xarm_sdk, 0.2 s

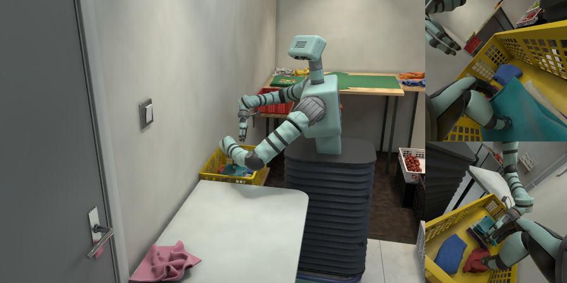R 434 -120 200, 0 4 -100, 1 100 4, 37, tips 12 14 104, 18 65 105, 3 64 105. L 449 13 79, 0 -4 -100, 1 100 -4, 45, tips 12 -10 104, 18 -68 105, 3 -68 106. Base. Camera -18 1933 997, 27 -89 -36, -96 -28 -3
right.set_servo_cartesian([434.4, -120.2, 200.0, 178.0, 0.1, 179.6])
right.set_gripper_position(395)
right.move_thumb(12.5, 14.3, 104.4)
right.move_index(18.0, 64.6, 104.8)
right.move_middle(3.2, 64.1, 105.0)
left.set_servo_cartesian([449.0, 13.3, 79.1, -177.7, -0.3, 179.5])
left.set_gripper_position(473)
left.move_thumb(12.3, -10.5, 104.3)
left.move_index(18.0, -68.0, 104.9)
left.move_middle(3.2, -67.8, 105.5)
base.move(0.0, 0.0, 0.0)

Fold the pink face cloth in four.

right.set_servo_cartesian([434.4, -120.3, 200.1, 178.0, 0.0, 179.6])
right.move_thumb(12.4, 14.4, 104.4)
right.move_index(18.2, 65.2, 105.3)
right.move_middle(3.9, 64.5, 104.7)
left.set_servo_cartesian([448.2, 11.6, 79.1, -177.6, -0.2, 179.5])
left.set_gripper_position(474)
left.move_thumb(12.4, -10.6, 104.4)
left.move_index(17.9, -68.6, 104.8)
left.move_middle(3.1, -68.4, 105.4)
